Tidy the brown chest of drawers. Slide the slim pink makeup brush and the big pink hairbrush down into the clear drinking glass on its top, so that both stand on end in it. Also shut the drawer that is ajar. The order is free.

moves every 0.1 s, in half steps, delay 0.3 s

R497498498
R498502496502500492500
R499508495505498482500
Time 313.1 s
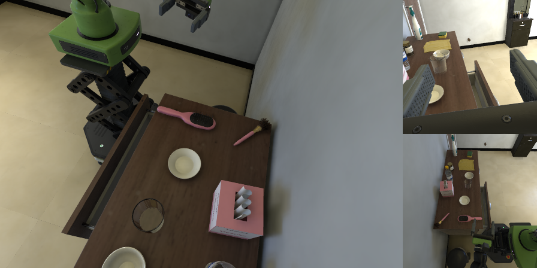C557 R487581392457507410410488542094e471557480

R500518488509498468500
R500528484511498456500
R500536479516498444500
R499544477519500435500
R501550473522504432500
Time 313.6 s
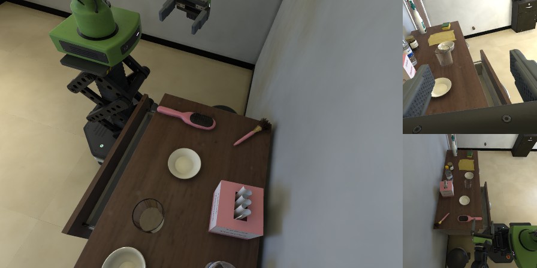C557 R487584391460518410409501541094e470552478

R502554471525508431500
R505558471529512433500
R505560471530516434500
R503560470533520438500
R503562470535522442500
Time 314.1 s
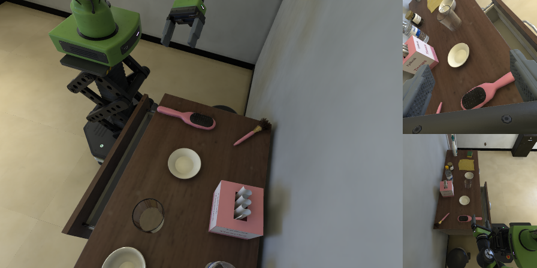C557 R488598384478553418424544549094e462531462

R504564468537526443500
R504564468541528445500
R505562471543530449500
R507562472546532452500
R508562474547532458500
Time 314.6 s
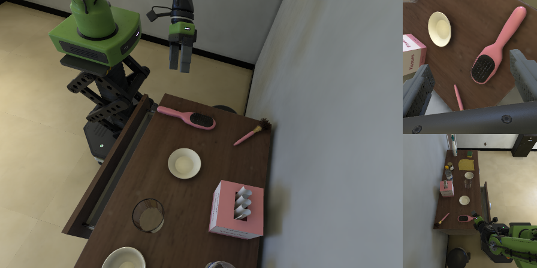C557 R490615376501581442467555576094e456521441

R508562474550532461500
R507558476547530467500
R506554478540524474500
R505548482530518483500
R505540487520512489500
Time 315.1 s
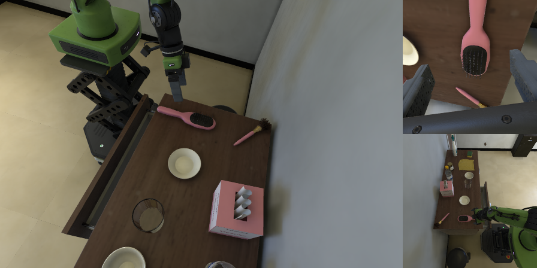C557 R493632369524594476511522597094e455524417

R502524492510506494500
R499510497
hold
hold
hold
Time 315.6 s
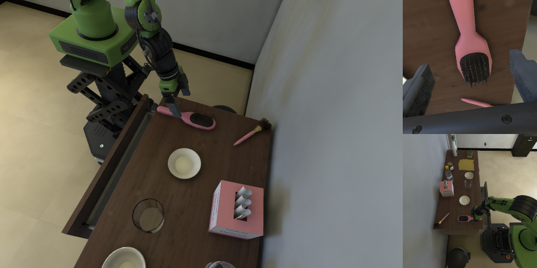C557 R495642366533594492525500597094e456533401

hold
hold
R496496500
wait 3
R510502499
R523508497
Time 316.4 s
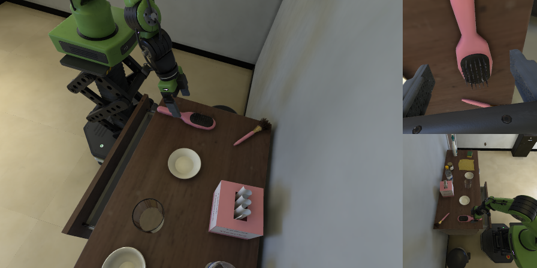C557 R495642366533594491525500597094e456534400

R536516493
R544522491
R550528489
R547534490
R539538492
